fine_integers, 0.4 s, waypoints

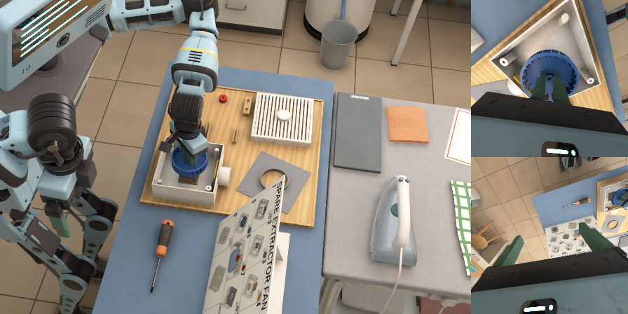R 329 -375 529, 0 0 -100, 0 100 0, 110. L 406 75 98, 0 1 -100, -75 66 1, 15. Base. Camera 686 -894 1434, -9 60 -80, 98 21 4
32945,-37482,52899,8,31396,-10,11000,40594,7511,9805,-12943,28575,156,1469,0,0,0

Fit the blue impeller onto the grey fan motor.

32944,-37483,52902,7,31394,-8,11000,40489,7473,7391,-12945,28581,169,938,14,-14,-3
